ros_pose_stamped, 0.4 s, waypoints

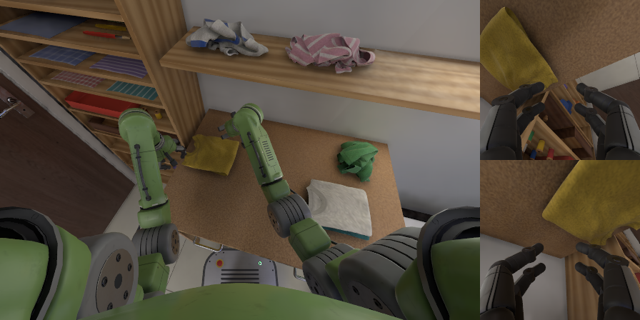R 638 41 933, 54 27 -80, -44 90 0, 49, tips 19 -33 146, 18 33 147, -18 33 147, -18 -33 147. L 476 265 949, 25 2 -97, -65 74 -16, 49, tips 18 33 147, 18 -32 147, -18 -33 147, -18 33 147. Base. Head 0 57. Camera 103 1 1519, 54 0 -84, 0 -100 0
right_pose: {position: {x: 0.6375, y: 0.0409, z: 0.9326}, orientation: {x: -0.216, y: 0.923, z: 0.072, w: 0.310}}
right_gripper: {position: 0.0493}
right_thumb: {thumb_x: 0.0186, thumb_y: -0.0326, thumb_z: 0.1464}
right_index: {index_x: 0.0184, index_y: 0.0327, index_z: 0.1467}
right_middle: {middle_x: -0.0184, middle_y: 0.0326, middle_z: 0.1468}
right_ring: {ring_x: -0.0184, ring_y: -0.0326, ring_z: 0.1467}
left_pose: {position: {x: 0.4759, y: 0.2651, z: 0.9493}, orientation: {x: -0.357, y: 0.926, z: -0.038, w: 0.122}}
left_gripper: {position: 0.0492}
left_thumb: {thumb_x: 0.0185, thumb_y: 0.0329, thumb_z: 0.1468}
left_index: {index_x: 0.0184, index_y: -0.0324, index_z: 0.1469}
left_middle: {middle_x: -0.0184, middle_y: -0.0326, middle_z: 0.1465}
left_ring: {ring_x: -0.0184, ring_y: 0.0328, ring_z: 0.1466}
base: {forward: 0.0000, left: 0.0000, turn_left: 0.000}
head: {pan: -0.001, tilt: 1.000}

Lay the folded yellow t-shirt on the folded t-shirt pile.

right_pose: {position: {x: 0.6808, y: 0.1400, z: 0.8807}, orientation: {x: -0.349, y: 0.889, z: 0.106, w: 0.278}}
right_gripper: {position: 0.0496}
right_thumb: {thumb_x: 0.0186, thumb_y: -0.0320, thumb_z: 0.1464}
right_index: {index_x: 0.0184, index_y: 0.0325, index_z: 0.1467}
left_pose: {position: {x: 0.5179, y: 0.2163, z: 0.8925}, orientation: {x: -0.550, y: 0.832, z: -0.066, w: 0.041}}
left_gripper: {position: 0.0489}
left_thumb: {thumb_x: 0.0185, thumb_y: 0.0326, thumb_z: 0.1468}
left_index: {index_x: 0.0184, index_y: -0.0318, index_z: 0.1470}
left_middle: {middle_x: -0.0184, middle_y: -0.0321, middle_z: 0.1466}
left_ring: {ring_x: -0.0184, ring_y: 0.0318, ring_z: 0.1466}
base: {forward: -0.0001, left: 0.0002, turn_left: 0.000}
